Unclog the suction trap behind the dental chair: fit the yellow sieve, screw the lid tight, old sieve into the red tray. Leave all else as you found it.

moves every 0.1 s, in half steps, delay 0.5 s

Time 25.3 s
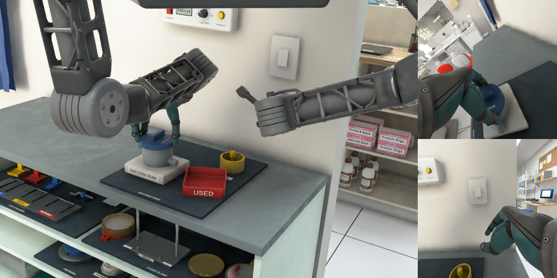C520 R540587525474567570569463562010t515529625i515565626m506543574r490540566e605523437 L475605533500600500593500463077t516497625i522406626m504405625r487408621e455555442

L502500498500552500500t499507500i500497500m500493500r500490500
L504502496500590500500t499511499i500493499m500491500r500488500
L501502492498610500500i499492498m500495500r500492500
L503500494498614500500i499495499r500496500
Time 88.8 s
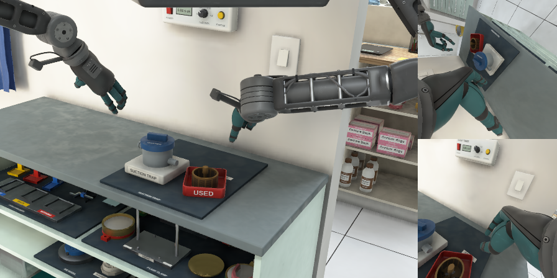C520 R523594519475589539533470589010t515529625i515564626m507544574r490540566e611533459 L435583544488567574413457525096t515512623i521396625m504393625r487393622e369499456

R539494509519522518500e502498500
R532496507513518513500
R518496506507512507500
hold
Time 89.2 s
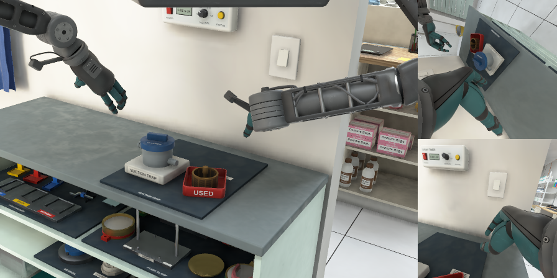C520 R532592522473578557554464576010t515529625i515564626m507544574r490540566e613530457 L435583544488567574413457525096t515512623i521396625m504393625r487393622e369499456

hold
hold
hold
hold
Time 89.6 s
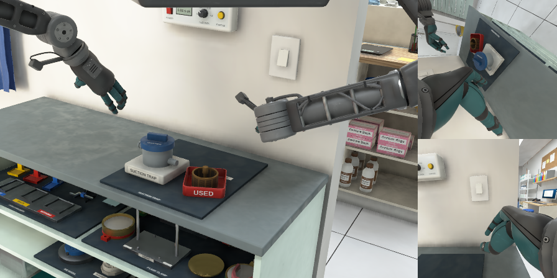C520 R540590525473567569569463562010t515529625i515564626m507544574r490540566e614529456 L435583544488567574413457525096t515512623i521396625m504393625r487393622e369499456

hold
hold
hold
hold
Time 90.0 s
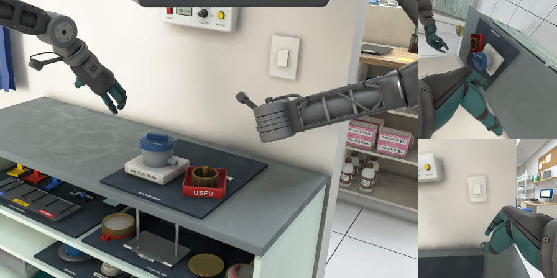C520 R540590525474567570570463561010t515529625i515564626m507544574r490540566e613529456 L435583544488567574413457525096t515512623i521396625m504393625r487393622e369499456

hold
hold
hold
hold
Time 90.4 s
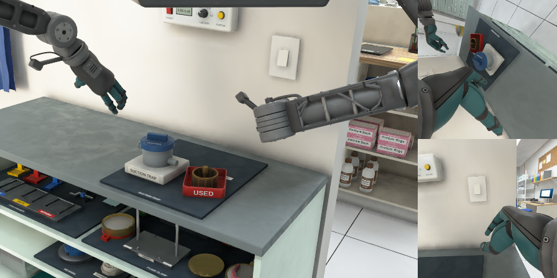C520 R540590525474567570569463561010t515529625i515564626m507544574r490540566e613529456 L435583544488567574413457525096t515512623i521396625m504393625r487393622e369499456

done
